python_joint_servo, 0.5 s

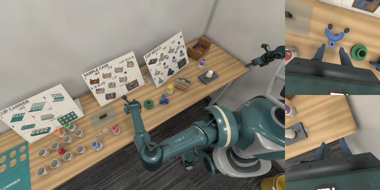R joints 79 62 -78 103 -105 71 26, 536 -296 143, 41 11 -91, 27 -96 0, 45. L joints 68 115 -89 104 -94 46 18, 299 629 90, 38 18 -91, 42 -91 -1, 45. Torso joints 364. Base. Camera -109 512 936, 52 3 -85, -8 -99 -8
right.servo_j([1.385, 1.091, -1.358, 1.798, -1.832, 1.244, 0.449])
right.gripper.move(0.045)
left.servo_j([1.191, 2.001, -1.549, 1.823, -1.640, 0.801, 0.316])
left.gripper.move(0.045)
torso.move(0.364)
base.move(0.000, 0.000, 0.000)

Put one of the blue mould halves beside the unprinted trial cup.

left.servo_j([1.153, 1.927, -1.642, 1.763, -1.680, 0.676, 0.353])
